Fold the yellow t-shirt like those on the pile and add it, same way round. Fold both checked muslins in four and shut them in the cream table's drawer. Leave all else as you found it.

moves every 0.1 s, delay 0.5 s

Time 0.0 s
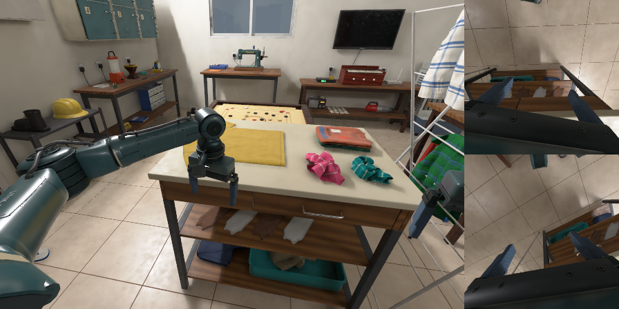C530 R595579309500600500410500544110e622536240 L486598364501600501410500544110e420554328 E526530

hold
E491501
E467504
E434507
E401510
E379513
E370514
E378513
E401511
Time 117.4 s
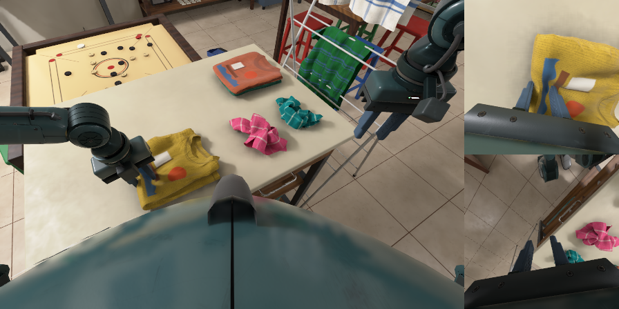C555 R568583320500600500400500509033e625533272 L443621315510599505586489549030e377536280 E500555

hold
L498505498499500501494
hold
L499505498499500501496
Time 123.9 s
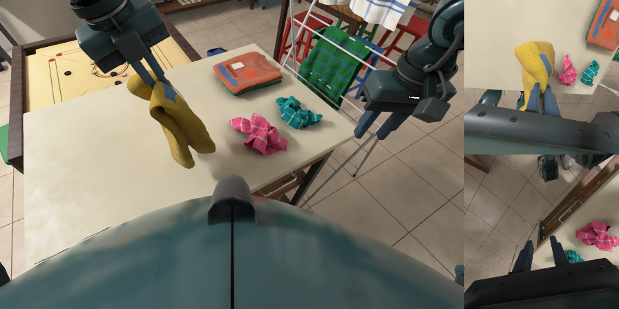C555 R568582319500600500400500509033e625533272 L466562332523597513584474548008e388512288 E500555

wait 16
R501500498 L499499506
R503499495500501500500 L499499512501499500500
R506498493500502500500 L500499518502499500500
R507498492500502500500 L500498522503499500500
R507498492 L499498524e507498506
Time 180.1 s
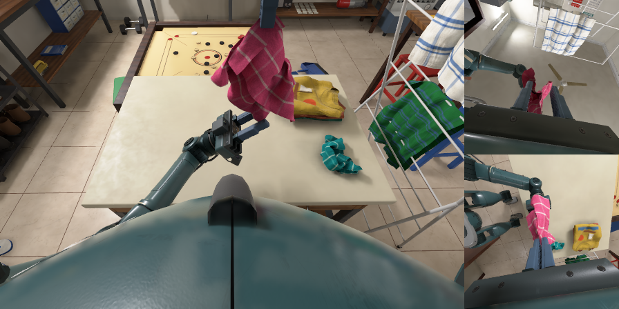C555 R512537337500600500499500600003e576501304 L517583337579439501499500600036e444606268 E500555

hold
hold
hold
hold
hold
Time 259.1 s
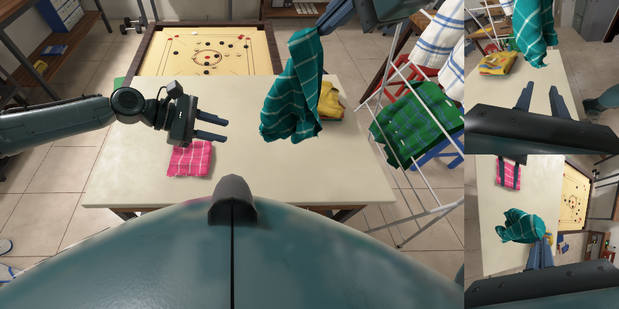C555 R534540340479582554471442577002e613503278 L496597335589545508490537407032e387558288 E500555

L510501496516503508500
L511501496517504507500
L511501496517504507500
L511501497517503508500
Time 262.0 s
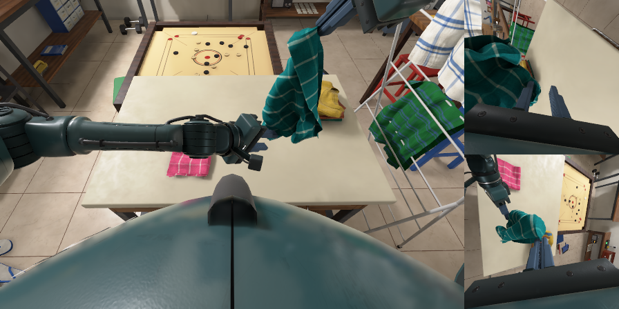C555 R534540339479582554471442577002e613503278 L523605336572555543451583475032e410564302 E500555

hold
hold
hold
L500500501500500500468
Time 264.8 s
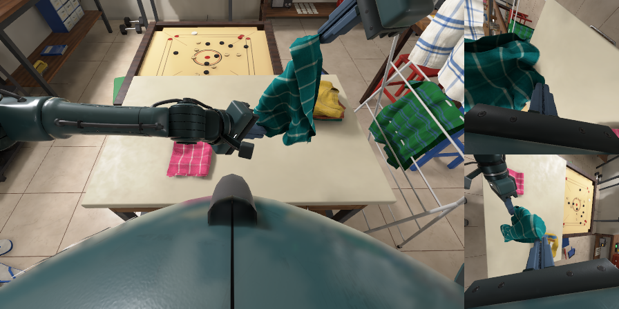C555 R537545340471583547477446581002e617508277 L514596336569560541447580472002e403552302 E500555

R509518500494500508500 L485471502497500504500e492471494
R509518500494500508500 L486471503498500503500
R508518500494500507500 L488471503498500503500
R507518501494500507500 L490471503498500504500
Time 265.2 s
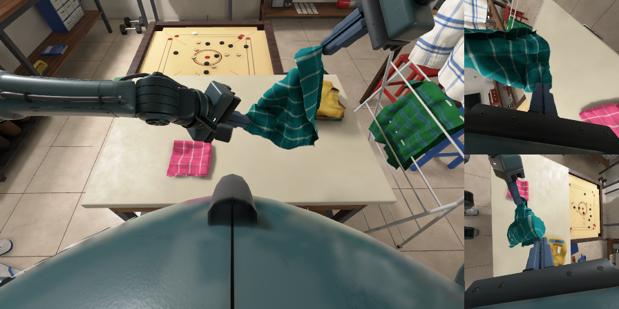C555 R540550340461583540482451585002e621514274 L504585336566563540444577470002e395540299 E500555

R506518501493500509500 L497469504498500504500
R504518500493500509500 L503469504497500504500
R503518500493500509500 L505469504497499504500
R501517500493500510500 L505469505497499504500e511478503
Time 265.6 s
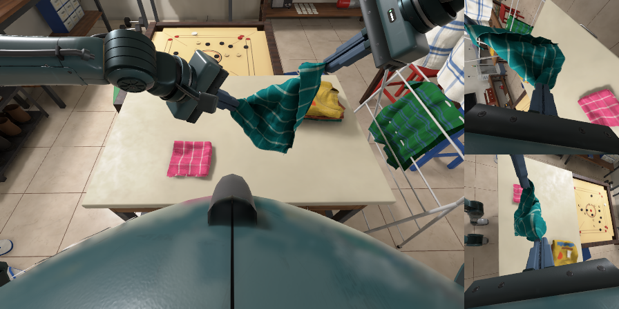C555 R543559340451581532487457589002e624521271 L498573336562568538440573467002e392529296 E500555

R498517500493500510500 L506469504497500504500e513478503
R496516500492500510500 L508469502497500504500
R494515500492500510500 L510469501498499504500
R493514500493500510500 L510471501498499504500
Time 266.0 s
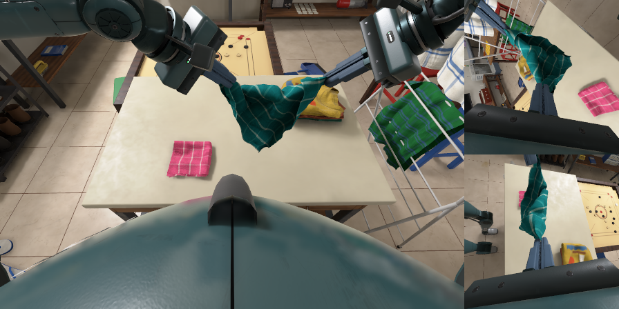C555 R545567340441577524493465594002e626526269 L498559338558573536436568464002e394520297 E500555

R494511500494500508500 L508477500498500504500
R496507500496500505500 L505485500498500503500
R498504500498500502500 L502492501
hold
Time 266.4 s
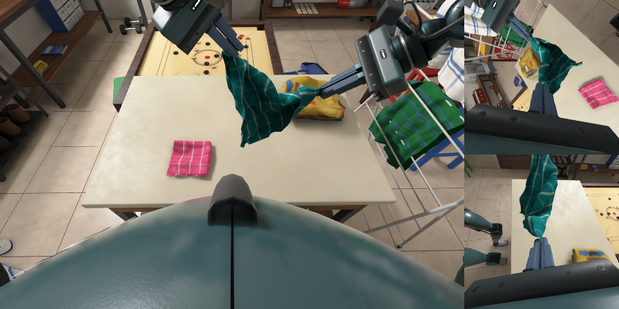C555 R544574340429569515497476597002e626530270 L502545339553578533432562461002e401511299 E500555

L500500500
hold
hold
hold
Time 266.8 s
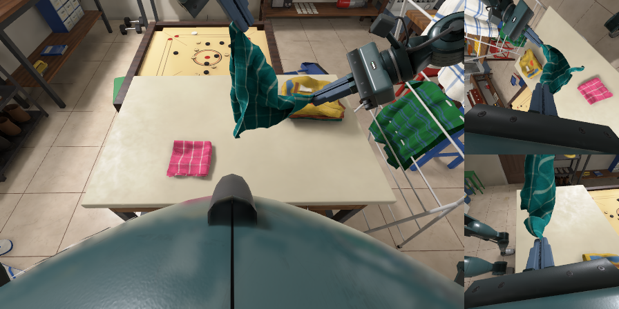C555 R542578340423563511499482598002e625533272 L504537339549581531430558459002e407506300 E500555

hold
hold
hold
hold
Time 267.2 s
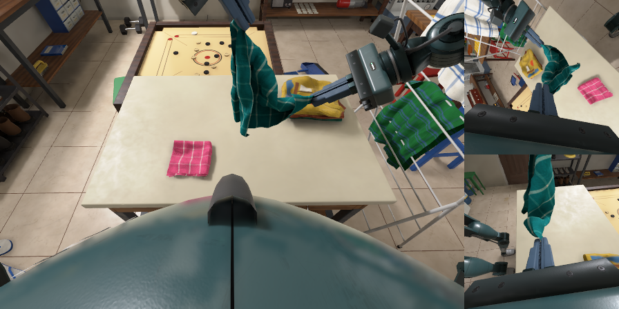C555 R542578340424564511499482598002e625533272 L504537339549581531430558459002e407506300 E500555

hold
R500500500500500500534
hold
hold
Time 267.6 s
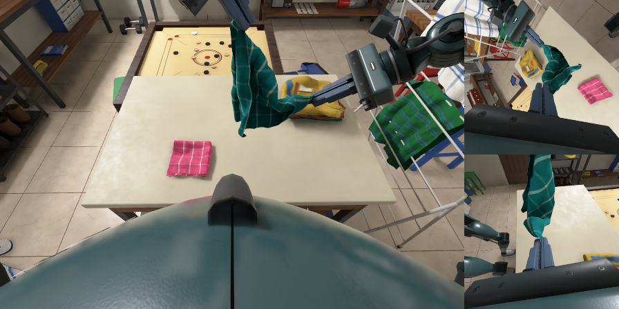C555 R542578340424564511499482598002e625533272 L504537339549581531430558459002e407506300 E500555

hold
hold
hold
hold
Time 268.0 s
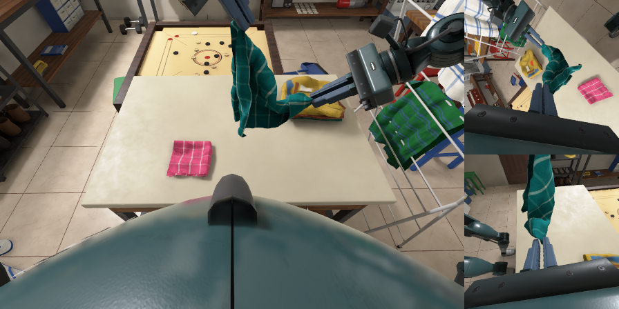C555 R542578340424564511499482598016e625533272 L504537339549581531430558459002e406506300 E500555

hold
hold
hold
hold
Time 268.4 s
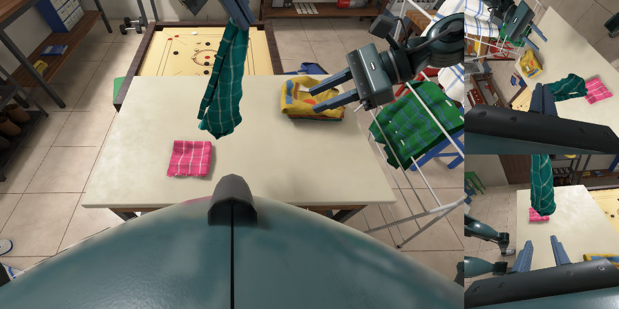C555 R542578340424564511499482598036e625533272 L504537339549581531430558459002e406506300 E500555

hold
R501503498499501503500
R503507497497503506500
R502511494496505508500
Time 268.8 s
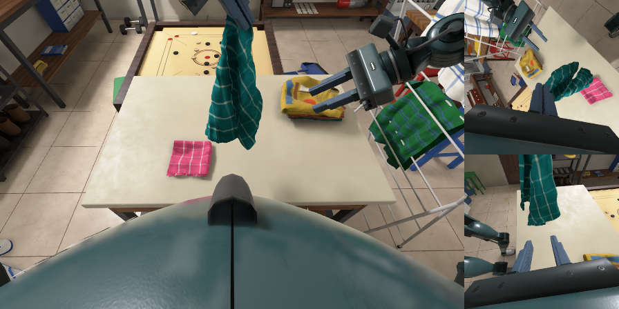C555 R542578340424564511499482598036e625533272 L504537339549581531430558459002e406506300 E500555

R499514492496507510500
R496515492496508511500
R496515492496508511500
R495516491496507511500
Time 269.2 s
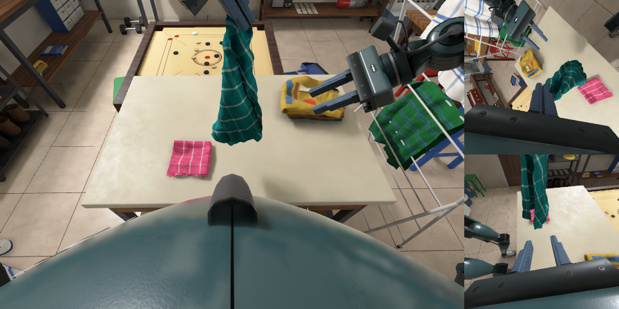C555 R543579339421560511502485599036e626534270 L504537339549581531430558459002e407506300 E500555

R495515491496507510500
R496512493496506508500
R498508496498504505500
R499504498499502503500
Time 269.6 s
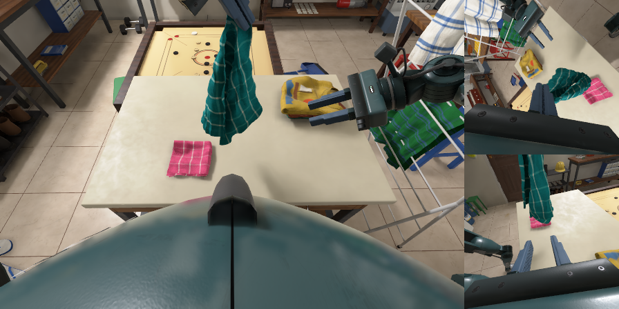C555 R541586335414548517515492599036e628539265 L504537339549581531430558459002e406506300 E500555

Re500497501
hold
R500500500
hold
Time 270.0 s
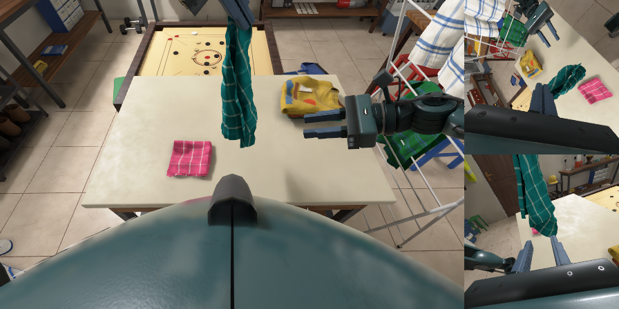C555 R540591332410538522524499597036e629543262 L504537339549581531430558459002e406506300 E500555

hold
hold
hold
hold
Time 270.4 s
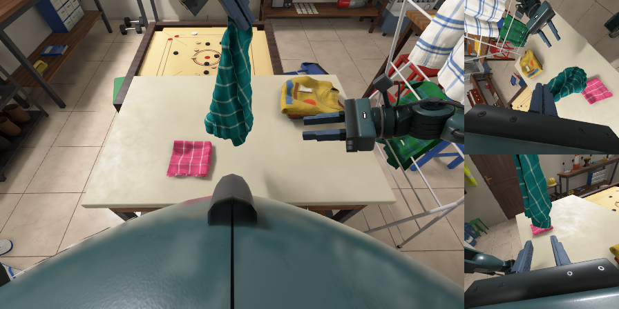C555 R540591332410537523525500597036e629542263 L504538339549581531430558459002e407506300 E500555

hold
hold
hold
hold
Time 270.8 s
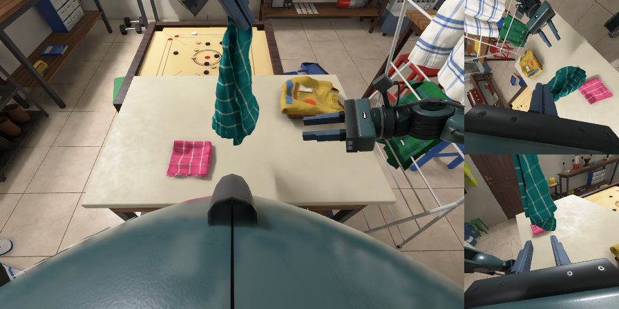C555 R540592332410538523525500597036e629542263 L504538339549581531430558459002e406506300 E500555

hold
hold
hold
hold
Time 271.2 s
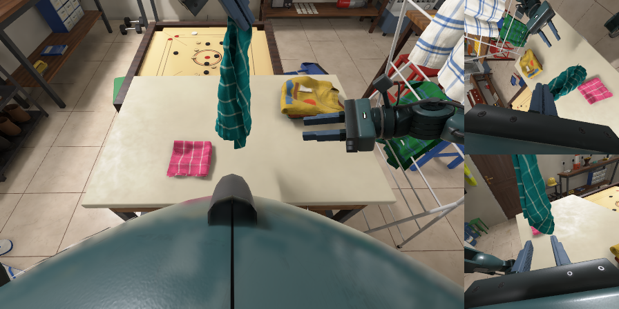C555 R540592332410538523525500597036e629542263 L504538339549581531430558459002e406506300 E500555

hold
hold
hold
hold
